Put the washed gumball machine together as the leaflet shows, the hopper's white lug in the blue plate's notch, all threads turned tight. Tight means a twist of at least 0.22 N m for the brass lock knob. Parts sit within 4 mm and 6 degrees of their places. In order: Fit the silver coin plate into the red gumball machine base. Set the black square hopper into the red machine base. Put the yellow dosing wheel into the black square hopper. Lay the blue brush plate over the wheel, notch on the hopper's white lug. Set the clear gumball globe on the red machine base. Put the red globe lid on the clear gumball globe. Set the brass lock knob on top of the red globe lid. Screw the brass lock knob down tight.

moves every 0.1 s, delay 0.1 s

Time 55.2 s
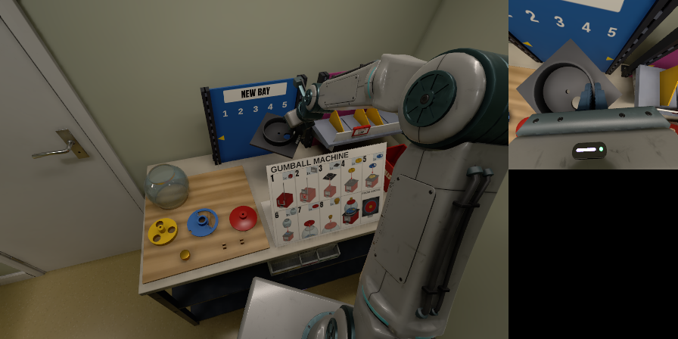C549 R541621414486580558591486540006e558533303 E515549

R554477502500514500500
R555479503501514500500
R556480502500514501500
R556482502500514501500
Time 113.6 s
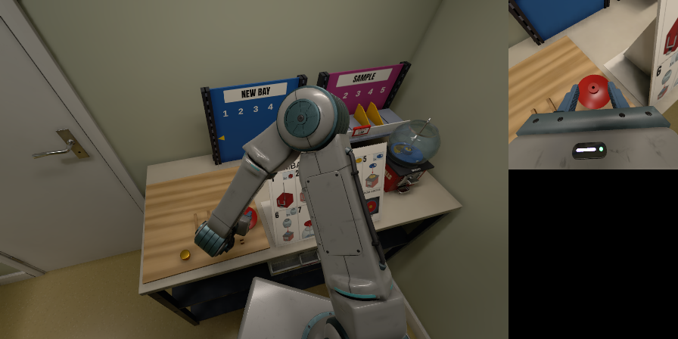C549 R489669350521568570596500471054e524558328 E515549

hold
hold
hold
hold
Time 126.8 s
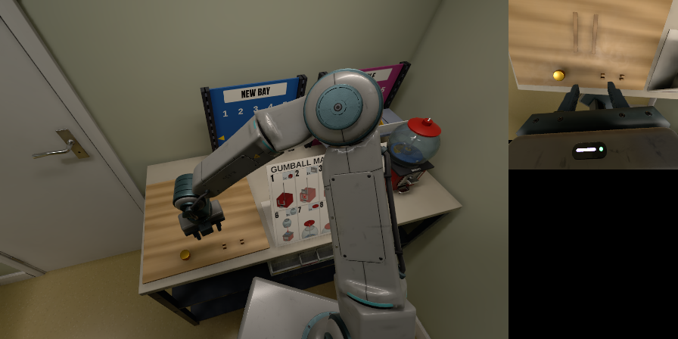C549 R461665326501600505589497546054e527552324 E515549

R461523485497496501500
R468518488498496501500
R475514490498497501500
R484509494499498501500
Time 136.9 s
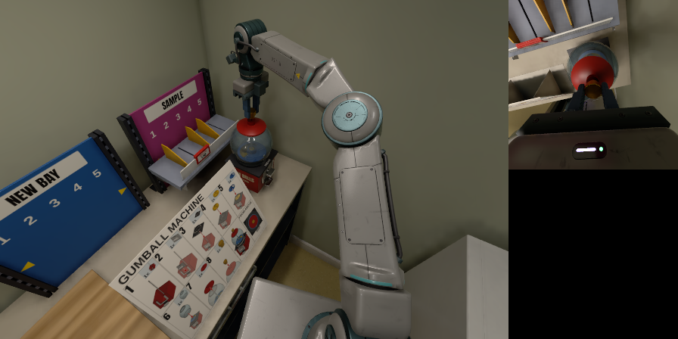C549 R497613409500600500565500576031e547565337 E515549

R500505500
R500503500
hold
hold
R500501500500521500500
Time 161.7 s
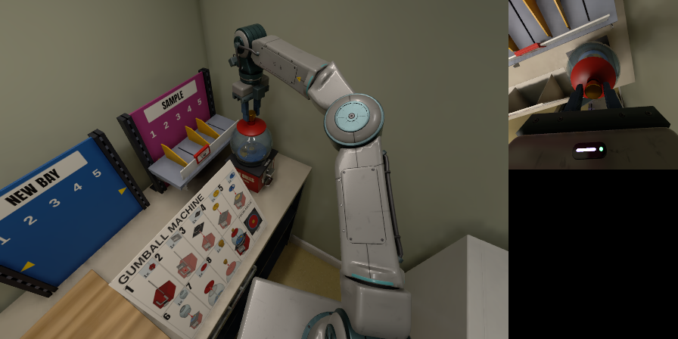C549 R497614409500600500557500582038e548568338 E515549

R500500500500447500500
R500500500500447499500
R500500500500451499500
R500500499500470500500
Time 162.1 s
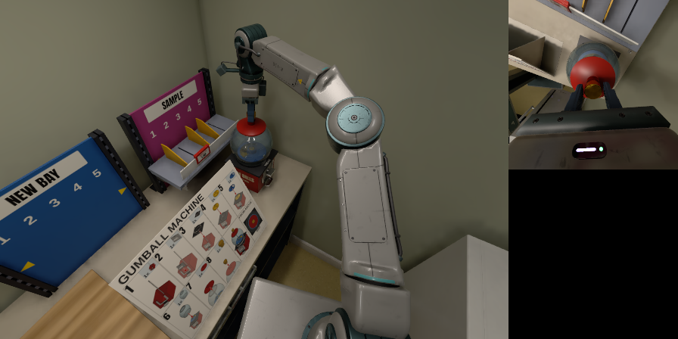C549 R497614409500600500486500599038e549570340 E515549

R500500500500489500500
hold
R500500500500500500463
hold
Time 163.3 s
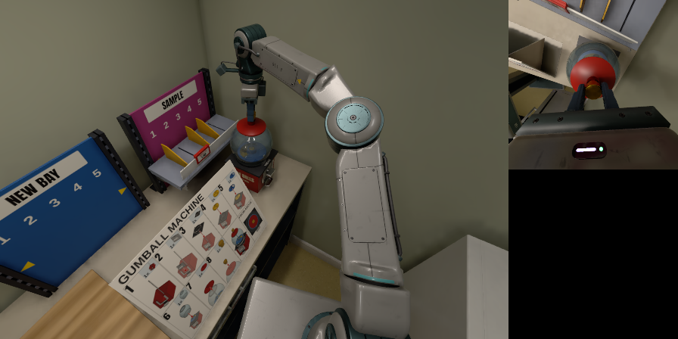C549 R497614409500600500526500596031e548568339 E515549

R501500500500553500500
R501500500500554500500
R501500500500554500500e498497498
R501500500500553501500
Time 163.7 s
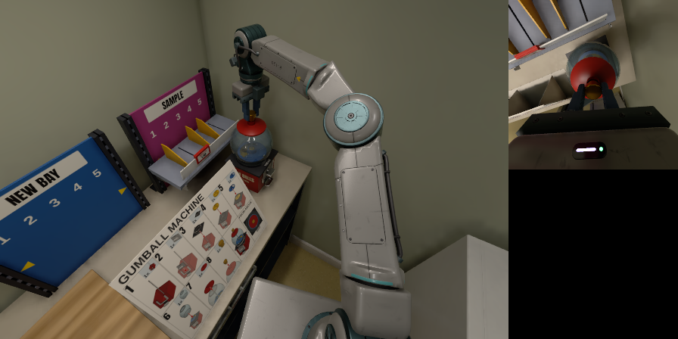C549 R497615409500600500586500552031e547566337 E515549

R501500500500553501500
R500500500500553501500
R500499500499554501500
R500499500499554501500
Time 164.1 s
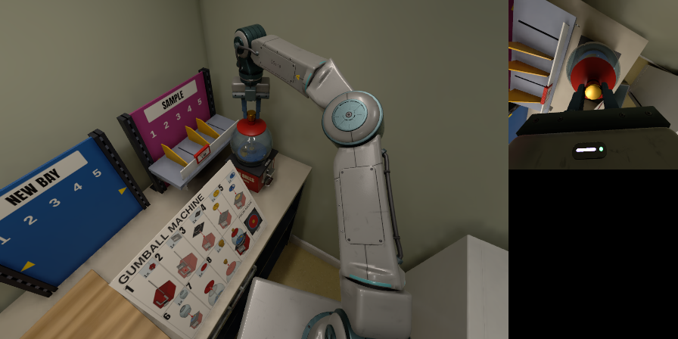C549 R497615409500600500598500479031e545564336 E515549

R501499500500553501500
R501499500500553500500
R501499500500553500500
R501499500500554500500
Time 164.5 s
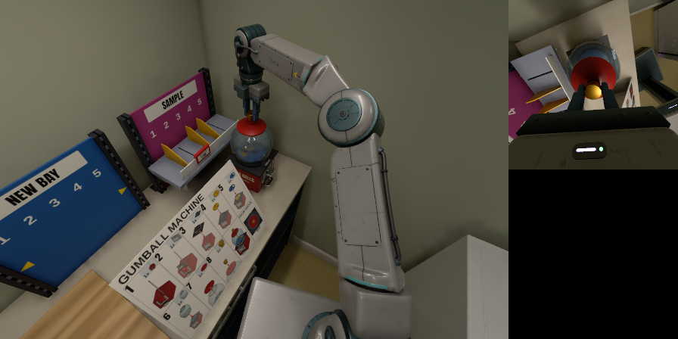C549 R497615409500600499556499417031e544562335 E515549

R501499500500554500500
R501499500500553500500
R501499500500553500500
R501499500500553500500
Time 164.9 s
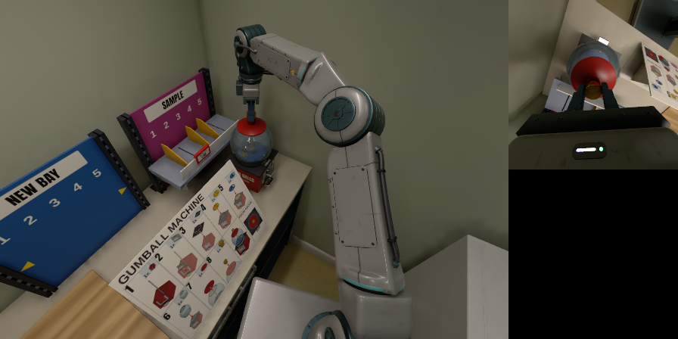C549 R497615409500600500483500401031e541559333 E515549

R501499500500549500500
R501499500500530500500
R501499500500511500500
R501499500500502500500
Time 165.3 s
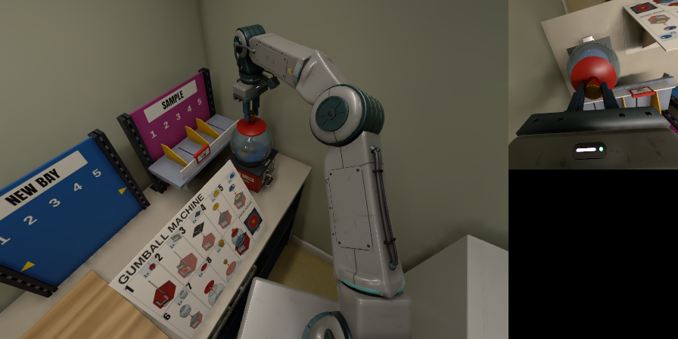C549 R497615409500600500434500425031e540558332 E515549

hold
hold
R501499500500500500510
R501499500500500500507
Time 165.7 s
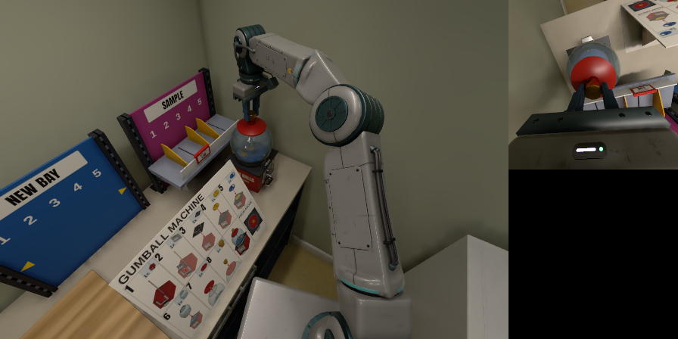C549 R497615409500600500434500425032e540558332 E515549

hold
hold
R499500499500495500500
R500500499500476500500
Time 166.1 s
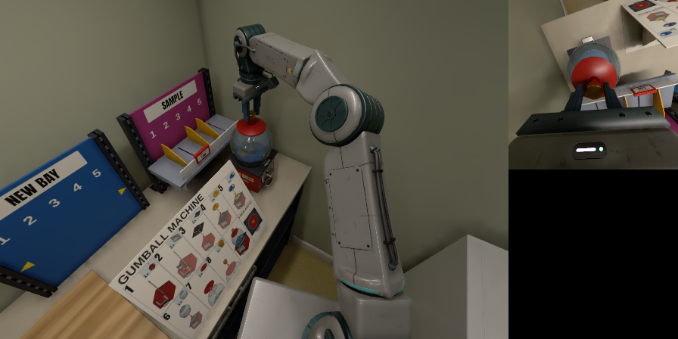C549 R497614409500600500434500425038e540558332 E515549

R500500500500458500500
R500501500500449500500
R500501500500447499500
R500500499500446499500
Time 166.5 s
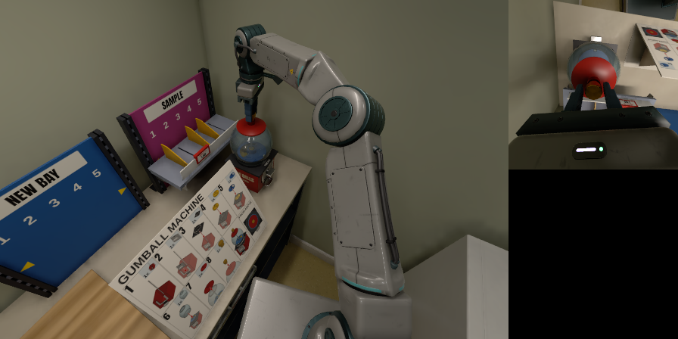C549 R497615409500600500486500401038e542560333 E515549

R500499500500447500500
R500500500500447500500
R500500500500447500500
R500500500500447500500
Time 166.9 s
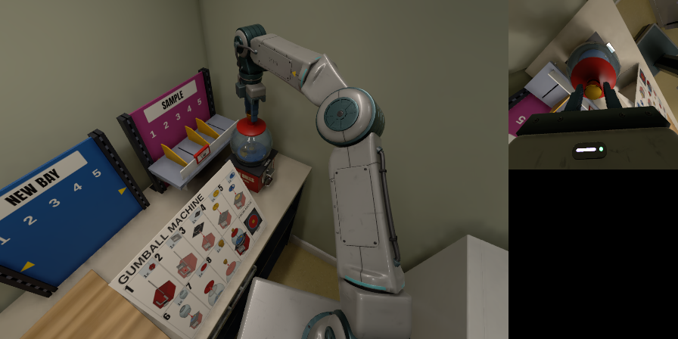C549 R497615409500600499559499419038e544562335 E515549

R500500500501447500500
R500500500501446500500
R500499499500446499500
R500500500500447499500
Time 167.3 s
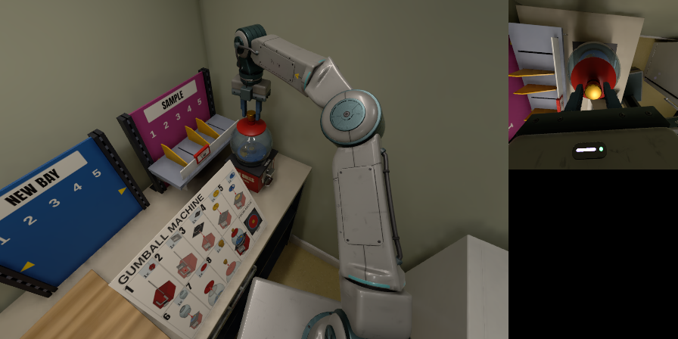C549 R497614409500600500598500482038e546564337 E515549

R500500500500447500500
R501500500500447500500
R501500499500447500500
R500500500500447500500
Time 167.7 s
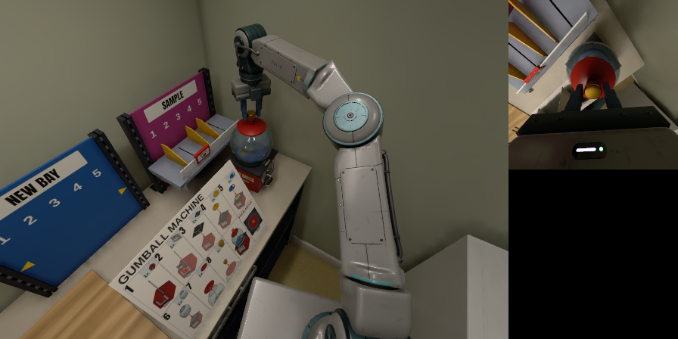C549 R497615409500600499578500562038e548567338 E515549

R500500500500447500500
R500500500500447500500
R500500500500446500500
R500500500501446500500
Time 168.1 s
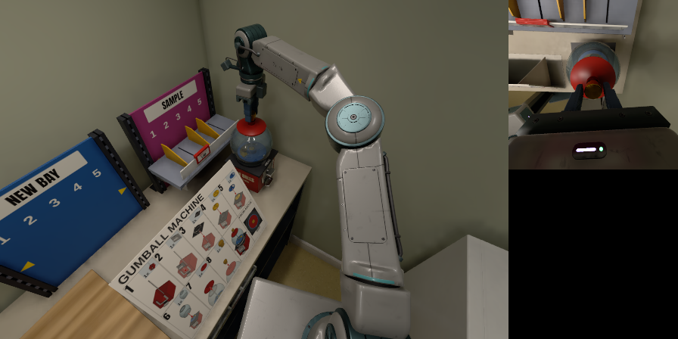C549 R497615409500600499523501597038e549569339 E515549

R500500500501452500500
R500500500500470499500
R500500500
hold
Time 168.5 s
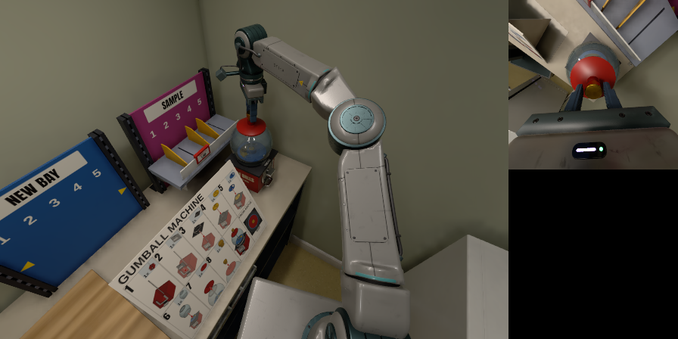C549 R497615409500600500468500595038e549571340 E515549

R501500499500500500462
hold
hold
hold
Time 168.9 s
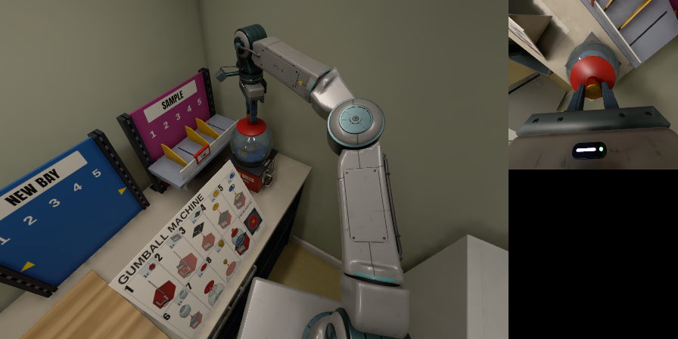C549 R497615409500600500468500595031e549571340 E515549

R500499499500506500500
R500500499500525500500
R500500499500545501500
R500500500500556501500
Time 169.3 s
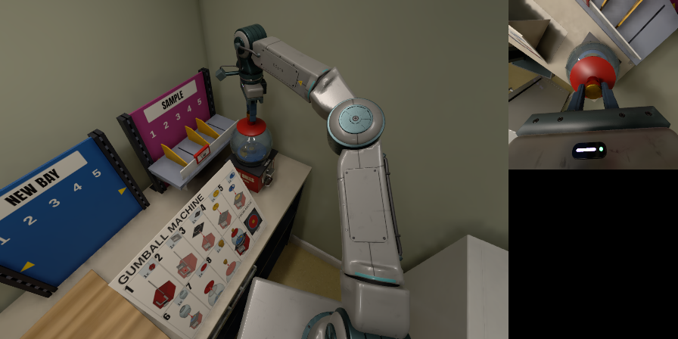C549 R497615409500600500490500600031e549570339 E515549

R500499500500558500500
R500499500500558500500
R500499500500558501500
R500499500500558501500
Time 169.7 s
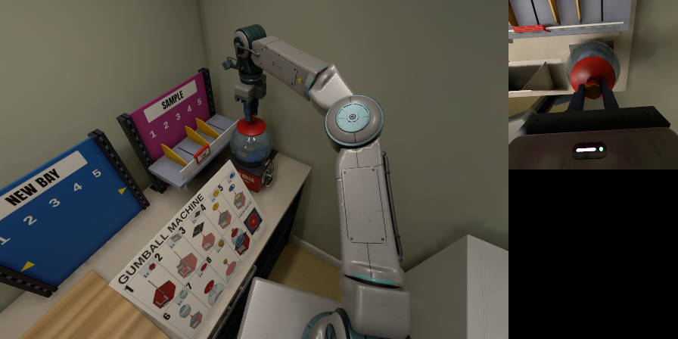C549 R497615409500600500566500575031e548567338 E515549

R500499500500558501500
R500499500500558501500
R500499500500558501500
R501499500500558501500
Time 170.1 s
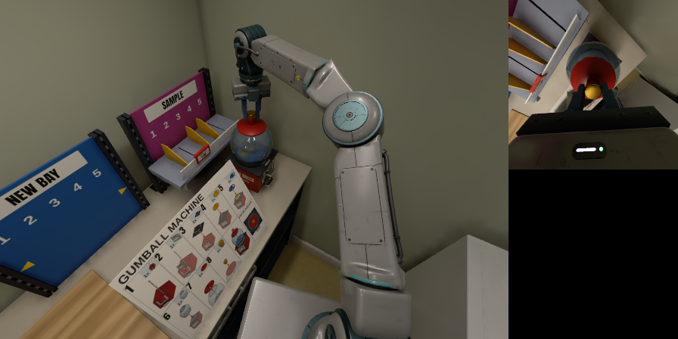C549 R497615409500600500600500502031e546564336 E515549

R501499500500558501500
R501499500500558501500
R501499500500558501500
R501499500500558501500
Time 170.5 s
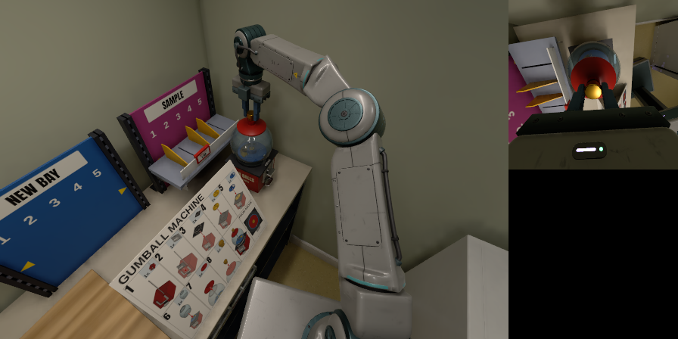C549 R497615409500600500569500428031e544562334 E515549

R501499500500555500500
R501499500500543500500
R501499500500530500500
R501499500500524500500
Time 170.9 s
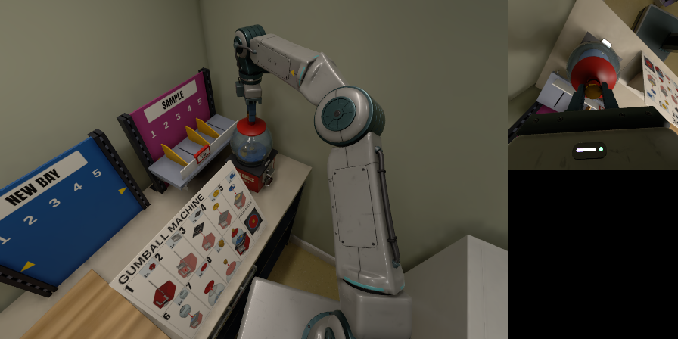C549 R497615409500600500507500400031e542560333 E515549

R501499500500523500500
R501499500500523500500
R501499500500521500500
R501499500500513500500
